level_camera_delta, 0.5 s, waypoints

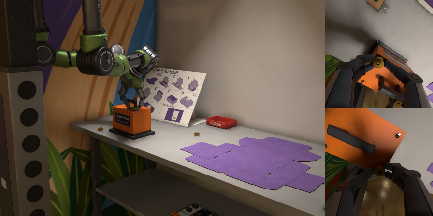R -128 339 1514, 1 100 0, 97 -1 -26, 22, tips 0 -20 144, 12 18 146, -12 19 146. L -158 340 1660, -1 100 0, 96 1 -29, 21, tips 0 20 144, 12 -19 146, -12 -18 146. Base. Camera 1285, 0 22 98, 100 -1 0

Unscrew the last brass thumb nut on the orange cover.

R500500502500620500495t500502501i500498500m500497500 L500500498499620499496t500499501i500503500m500503500 B500500500
